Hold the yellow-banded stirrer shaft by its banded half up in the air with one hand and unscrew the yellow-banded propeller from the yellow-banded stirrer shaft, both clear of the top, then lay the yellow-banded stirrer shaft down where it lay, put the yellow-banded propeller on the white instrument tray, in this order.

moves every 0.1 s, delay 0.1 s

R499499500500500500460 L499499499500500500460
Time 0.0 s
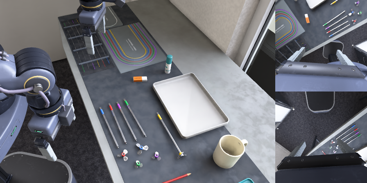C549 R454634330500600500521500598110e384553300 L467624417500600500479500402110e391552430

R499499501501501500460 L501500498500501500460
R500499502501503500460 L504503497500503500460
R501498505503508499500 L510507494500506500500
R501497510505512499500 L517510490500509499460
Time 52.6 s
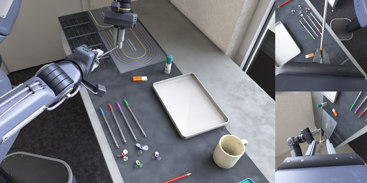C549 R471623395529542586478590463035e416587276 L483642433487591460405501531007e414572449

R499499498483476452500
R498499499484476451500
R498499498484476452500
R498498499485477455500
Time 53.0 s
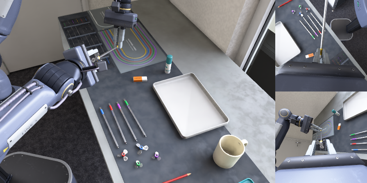C549 R471623395529542586551569449035e420595274 L483642433487591460405500531007e414572449

R499498499490486471500e507519496
R499499499496494488500
hold
R498499499
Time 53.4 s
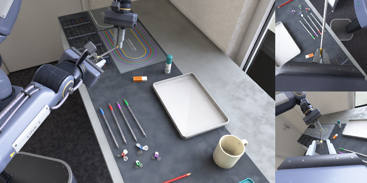C549 R471623395528542586579540454035e422601273 L483642433487591459405500531007e414572449

hold
hold
hold
R498499499
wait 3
R498498497
R497496494
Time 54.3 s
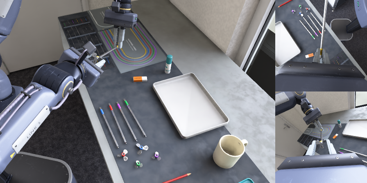C549 R470623394528542586579541454035e421600272 L483642433487591460405500531007e414572449

R495494489e497505491 L499499498
R494493486501500501500e498512487 L501501496501499500500
R496494486503501504500e499515487 L506505491502497500500
R498495489506501507500e500516489 L512511484504494500500
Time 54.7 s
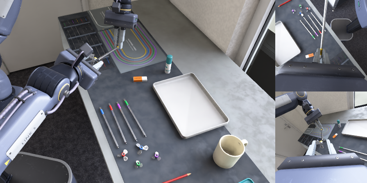C549 R469620390528541587578543454035e420603268 L484643431488591461404500529007e415573449

R501498492508501511500 L520519476506490500500
R504500495510501514500 L526524469508488500500
R505501497512502515500 L529527465509487500500
R505501497512502515500 L530528464510486500500
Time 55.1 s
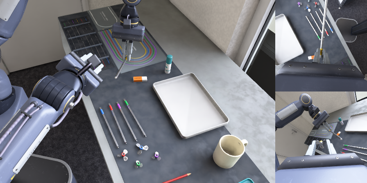C549 R471620387523534591567562460035e422612265 L495653420493595469401497513007e423576443

R505500497512502515500 L530527464510485499500
R505500498512502516500 L530527464510485499500
R506501498512502516500 L529528464510485500500
R506501497512502515500 L529527464510485500500
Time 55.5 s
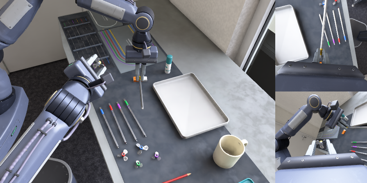C549 R474621387519523595550581470035e423622265 L507665406497598482400496492007e435582431

R506501497512502516500 L530528463510485500500
R506501497512502516500 L530528465510486499500
R506500497512502516500 L526529469509487499500
R506500497512502515500 L521530473507489499500
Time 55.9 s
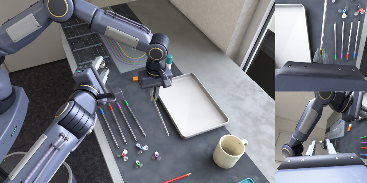C549 R477622386518511598529594484035e424632265 L520677392499600495404498471007e447595414

R506500497512502515500 L514531482505493500500
R506501498512502515500 L508531490503496500500
R506501497512502516500 L503526497
R506501497512502516500 L500519499
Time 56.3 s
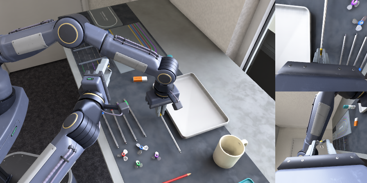C549 R480622384519499598506600500035e423641266 L524690387499600501407499464007e452607406

R507500497511502515500 L499511500
R508501497512502515500 L498506500
R508501497512502516500
R507501496512502516500
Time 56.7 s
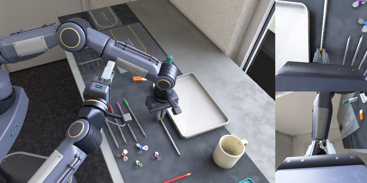C549 R483623383524488596484597516035e423650267 L524693386499600500407500464007e453608406

R506500497511502514500 L499499500
R505501497510502513500
R504500498507501510500
R502500498504501506500
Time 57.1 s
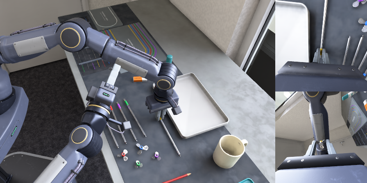C549 R486623382529480594467590530035e422656269 L524693387499600500406499465007e453609406

hold
hold
R499499500
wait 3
R499499500
R500499500
hold
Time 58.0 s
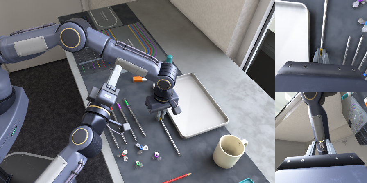C549 R487624382530479593466589531035e421656269 L524693386499600500406499465007e453609406

hold
hold
L499499500500499500521
hold
hold
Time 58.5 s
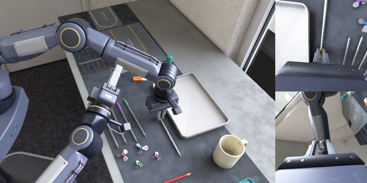C549 R487624382530479593466589531035e422656269 L524693386499600500407499464007e453609406

hold
hold
hold
hold
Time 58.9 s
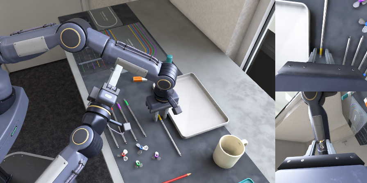C549 R487624382530479593466589531035e422656269 L524693387499600500407499464028e453609406

hold
L498493500501501499500
L498486500
L498476500499501500500
L496469501497501501500
L493465502493501501500
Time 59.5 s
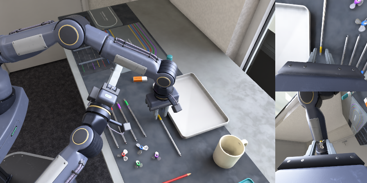C549 R487624382530479593466589531035e422656269 L524687387500600500406499465028e451604407

L489465503489502502500
L486466505485502503500
L484469505482503504500
L482469505480503505500
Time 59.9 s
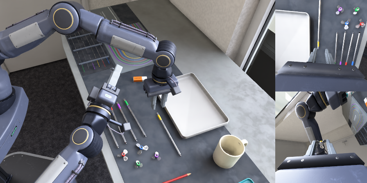C549 R487624382530479593466589531035e422656269 L520673388497598483406491468028e447595418

L482471505480503505500
L482469505480503504500
L482469505481503504500
L483469505481503504500
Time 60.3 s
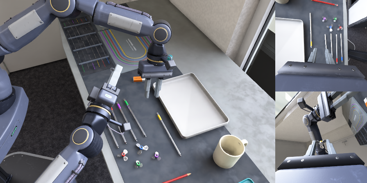C549 R487624382530479593466589531035e422656269 L513661390490590457405478477028e442592430

L482469506480503505500
L482468506480502505500
L482468506480502505500
L482467506480503504500
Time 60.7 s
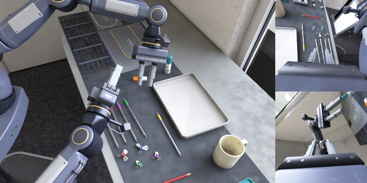C549 R487624382530479593466589531035e422656269 L506648393483574435406467488028e438592439

L482468507480503504500
L482467507480503504500
L482468506481503504500
L482467506481503504500
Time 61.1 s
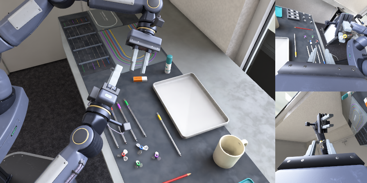C549 R487624382530479593466589531035e422656269 L500635396477552417408461501028e435594447

L483468506481503504500
L483472502483503504500
L484478496486502503500
L485487487490502502500
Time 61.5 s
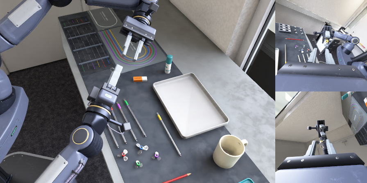C549 R487624382530479593466589531035e422656269 L493623397471529409410459515028e431595452

L488495482494501501500
L491500482
L494501487
L496501493
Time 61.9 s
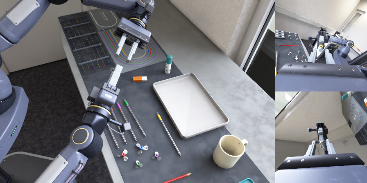C549 R487624382530479593466589531035e422656269 L489622391470521407411459519028e430594453

hold
hold
hold
L498499496
L497500493
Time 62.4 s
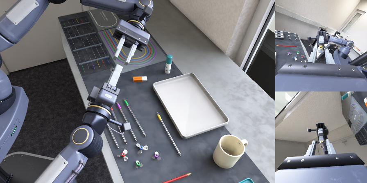C549 R487624382530479593466589531035e422656269 L489622390470521407411459519028e430593453

L495501488
L494502484
L494502483
L494501486499500501500
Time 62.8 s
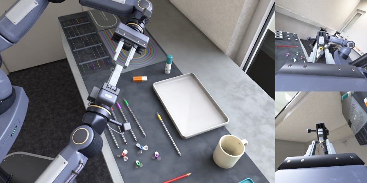C549 R487624382530479593466589531035e422656269 L487623385470521407411459519028e429592453

L496501490
L497500494500500500500
hold
hold
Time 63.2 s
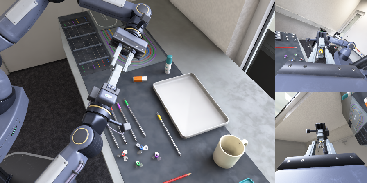C549 R487624382530479593466589531035e422656269 L486623382470521407411458520028e429592452

hold
L498499499500500500480
hold
hold
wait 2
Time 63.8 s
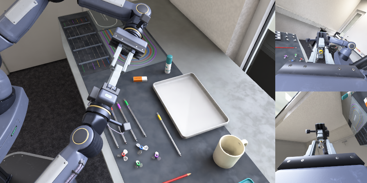C549 R487624382530479593466589531035e422656269 L486623382470521407411458519012e429592452

hold
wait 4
R498499499501500500525
hold
R498499499500500500500
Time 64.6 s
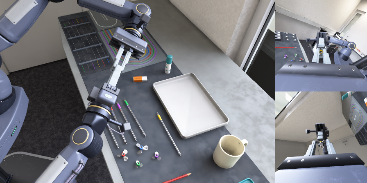C549 R487624382530479593465588532035e421657269 L486623382470521407411458519011e429592452

hold
hold
hold
hold
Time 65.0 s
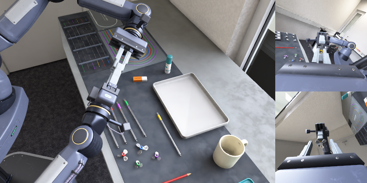C549 R487624382530479593465589531060e421656269 L486623382470521407411458519011e429592452

hold
R499499498 L500499501
R498500496 L501498505
R496501491 L503499510501500499500
R494502487 L506500516503500499500
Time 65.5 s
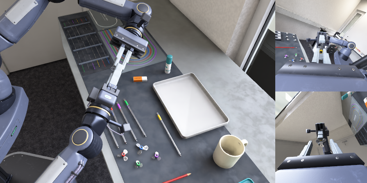C549 R486624381530479593465589531060e421657268 L487623384470521407411459519011e429592452

R493503482 L510505519507500498500
R492504480 L514511519511499496500
R492504479 L517518516514499494500
R492503480 L519522515517499492500
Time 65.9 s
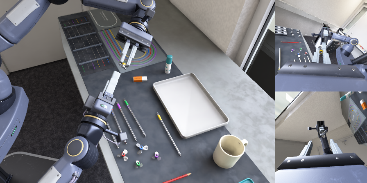C549 R484626373530479593465589531060e416659262 L493627392472535410409461513011e432593450

R494502484 L520524514519499492500
R495501489 L519524514519499492500
R497500494 L519524515519499492500
R498500497 L519524515519499492500
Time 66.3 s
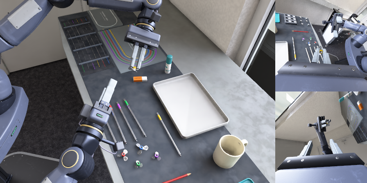C549 R482627368530479593465589531060e413660258 L501638398478560423405469503011e436594445

L520524515519499492500
L520524516519499493500
L520522516518499493500
L520523516519499492500
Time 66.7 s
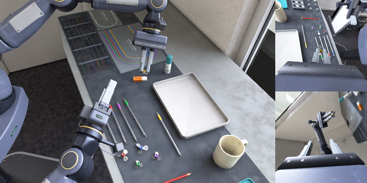C549 R482627368530479593465589531060e413660258 L510648405486579441403478495011e440595439

L520523516519499492500
L520522517519499492500
L520522517519499492500
L520521517519499492500
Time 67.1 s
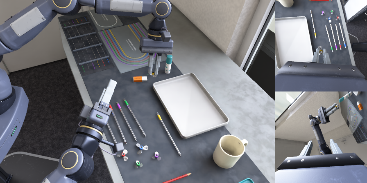C549 R482627368530479593465589531060e413660258 L519658412495593464401491489011e443596433

L520520517519498492500
L520521517519498492500
L519522516517499492500
L518525514515500493500
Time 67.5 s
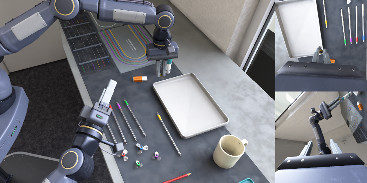C549 R482627368530479593465589531060e413660258 L527666419506599489401504487011e446597427

L514530511512500495500
L510535506508499497500
L507536503
L504534501501500499500
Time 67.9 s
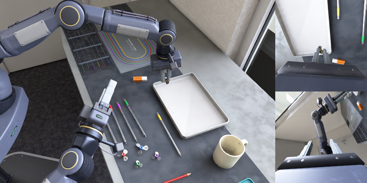C549 R482627368530479593465589531060e413660258 L533680422510599501401510487011e449605423

L501525501
L500518500
L499511499
L499507499
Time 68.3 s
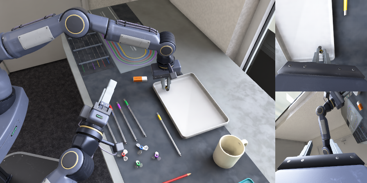C549 R482627368530479593465589531060e413660258 L533689423511599501401511488011e451610423

L498502500
L498500500
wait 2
L499499499
L499500499
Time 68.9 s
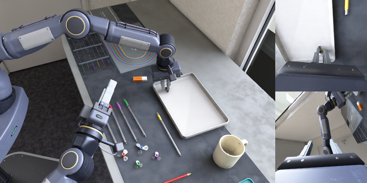C549 R482627368530479593465589531060e413660258 L533690423511599501401511488011e451610423

L499501499
L499499500
hold
hold
hold
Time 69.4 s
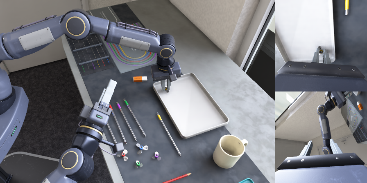C549 R482627368530479593465589531060e413660258 L533690423511599501401511488011e451611423

hold
hold
L498499500500500500519
hold
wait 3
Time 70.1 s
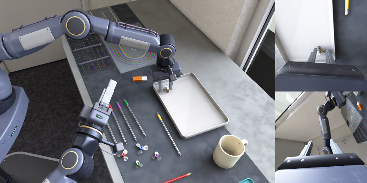C549 R482627368530479593465589531060e413660258 L533690423511599501401511488030e451611423

L499495499
L499489499
L496479499
L492469499
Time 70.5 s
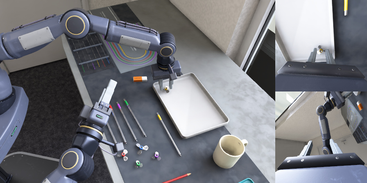C549 R482627368530479593465589531060e413660258 L533687423511599501401511488030e450608424

L483461498
L474457497
L469457496
L467460496
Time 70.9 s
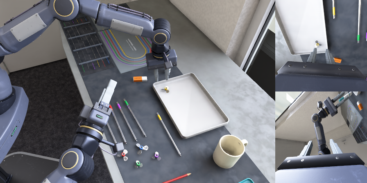C549 R482627368530479593466589531060e413660258 L525670422511599501401511488030e442590427

L471467497
L480477498
L489488498
hold
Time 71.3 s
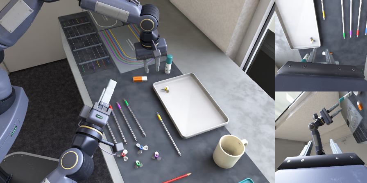C549 R482627368530479593465589531060e413660258 L516660421511599501401511488030e434580429

hold
hold
hold
hold
